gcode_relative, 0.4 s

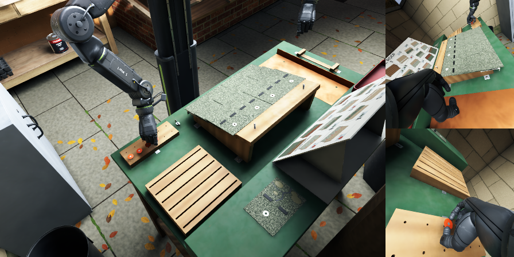R 307 -426 854, 0 0 -100, 87 -49 0, 9, tips 15 24 90, 15 54 91, 5 37 60, -8 34 53, -18 33 48. L 388 302 1020, 0 0 -100, -51 86 0, 7, tips 15 -25 91, 15 -54 92, 5 -37 62, -8 -33 55, -18 -32 50. Base. Camera 899 -661 1625, -53 37 -76, 64 76 -8

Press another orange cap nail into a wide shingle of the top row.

T1 G91 G1 X-0.8 Y0.0 Z14.2 A0.0 B0.0 C0.0 S0.0
T1 M100 (middle) 0.0 0.1 -4.3
T1 M100 (ring) 0.1 -0.1 -1.4
T1 M100 (little) -0.6 0.1 -2.9
T2 G91 G1 X0.0 Y0.0 Z0.0 A0.0 B0.0 C0.0 S7.3
